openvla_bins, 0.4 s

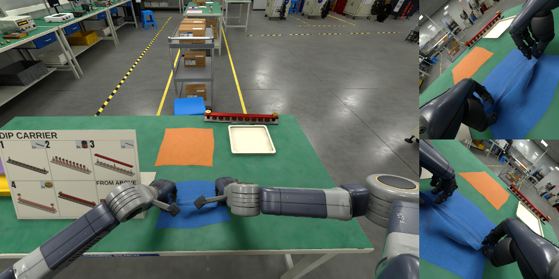R 40 214 638, -4 73 68, -18 -67 72, 0, tips 16 37 123, 23 50 125, 4 54 124, -13 47 122, -27 49 109. L -138 223 637, 4 73 68, -28 66 -69, 27, tips 15 -27 124, 21 -59 125, 4 -78 125, -13 -62 122, -28 -64 109. Base. Head 0 43. Camera 613, 0 -73 -68

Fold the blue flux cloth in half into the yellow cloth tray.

128 121 121 128 128 128 0 128 128 128 128 128 128 128 128 128 128 128 128 128 128 128 128 128 128 128 128 128 68 128 128 128 128 128 128 128 128 128 128 128 128 128 128 128 128 128 128 128 128
